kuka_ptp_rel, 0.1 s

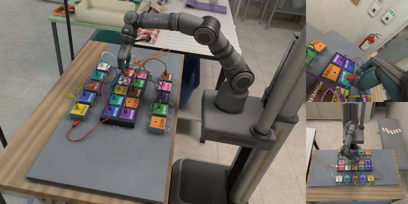R joints -14 37 -31 69 -122 -84 88, 546 70 170, -9 7 -99, 31 95 4, 1, tips 14 30 104, 13 49 105, 6 37 55. Torso joints 524. Base. Camera 338 983 780, 6 -77 -63, -98 -15 9

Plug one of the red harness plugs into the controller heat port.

PTP_REL {A1 1.67, A2 -1.50, A3 0.02, A4 2.62, A5 1.23, A6 2.42, A7 -8.22}
GRIP(0.5)
